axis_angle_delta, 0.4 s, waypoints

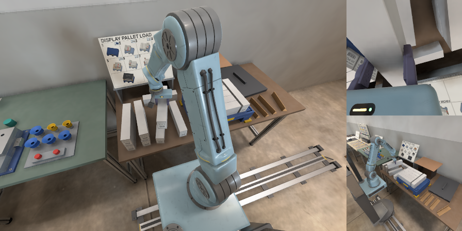R 503 102 233, 0 0 -100, 28 96 0, 49. Base. Camera 10 164 771, 57 -17 -80, -29 -96 0

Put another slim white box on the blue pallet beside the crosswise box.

position: 0.4 -13.8 3.1; rotation: 0.04 -0.01 1.00 4.1; gripper: 3.9
base: 0.0 0.0 0.0
